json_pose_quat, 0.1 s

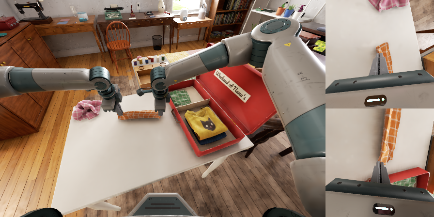R 569 13 62, 17 0 -98, 98 0 17, 2. L 570 237 62, 17 0 -98, 98 0 17, 2. Base. Head 0 48. Camera 135 2 585, 67 0 -75, 0 -100 0
{"right": {"position": [0.569, 0.013, 0.062], "rotation": [0.061, 0.704, 0.705, 0.063], "gripper": 0.002}, "left": {"position": [0.570, 0.237, 0.062], "rotation": [0.062, 0.704, 0.705, 0.062], "gripper": 0.002}, "base": [0.000, 0.000, 0.000], "head": [-0.001, 0.838]}

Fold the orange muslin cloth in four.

{"right": {"position": [0.542, 0.011, 0.038], "rotation": [0.082, 0.702, 0.703, 0.084], "gripper": 0.004}, "left": {"position": [0.542, 0.237, 0.038], "rotation": [0.084, 0.702, 0.703, 0.082], "gripper": 0.003}, "base": [0.000, 0.000, -0.001]}
